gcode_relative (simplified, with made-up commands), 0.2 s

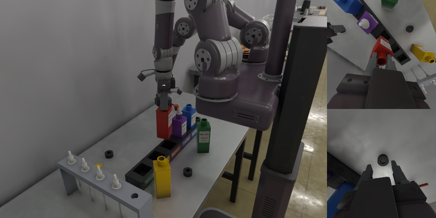R 459 -118 56, 0 0 -100, 87 -49 0, 56. L 321 82 246, 1 0 -100, -60 80 0, 28. Base. Camera -178 809 688, 50 -73 -46, -83 -55 -3

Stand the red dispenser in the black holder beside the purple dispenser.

T2 G91 G1 X-14.6 Y-2.6 Z-8.5 A0.0 B0.0 C-9.7 S18.0
